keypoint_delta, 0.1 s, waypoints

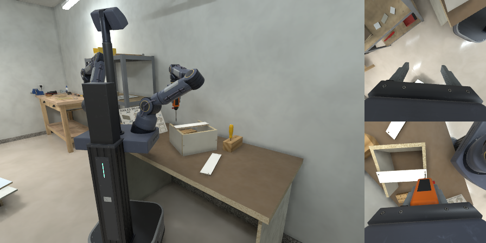R -50 225 1330, 0 100 -1, -92 0 -40, 42. L -812 240 1622, -6 99 12, 20 13 -97, 84. Base. Camera 597, 0 27 96, 100 1 0

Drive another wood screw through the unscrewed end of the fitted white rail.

R500499501492501495510500504 L500500500501500500499500500 B500500500
